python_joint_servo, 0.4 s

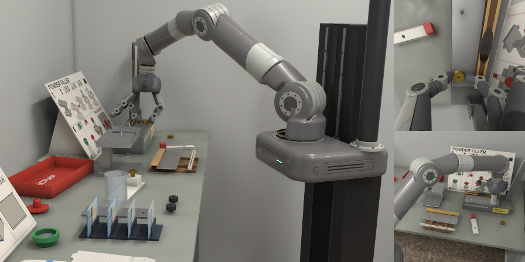R joints 56 51 -20 61 -5 81 -76, 362 -644 99, 5 -2 -100, 93 -38 5, 26, tips 0 -26 176, 30 121 160, 0 23 178, -30 118 163. Torso joints 691. Base. Camera 819 1273 493, -32 -92 -22, -94 33 2
arm.servo_j([0.971, 0.886, -0.343, 1.071, -0.080, 1.418, -1.325])
arm.gripper.move(0.026)
arm.move_thumb(0.000, -0.026, 0.176)
arm.move_index(0.030, 0.121, 0.160)
arm.move_middle(0.000, 0.023, 0.178)
arm.move_ring(-0.030, 0.118, 0.163)
torso.move(0.691)
base.move(0.000, 0.000, 0.000)

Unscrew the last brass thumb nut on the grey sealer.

arm.servo_j([0.982, 0.886, -0.324, 1.070, -0.092, 1.415, -1.360])
arm.gripper.move(0.003)
arm.move_thumb(0.000, -0.008, 0.169)
arm.move_index(0.030, 0.117, 0.163)
arm.move_middle(0.000, -0.004, 0.167)
arm.move_ring(-0.030, 0.116, 0.164)
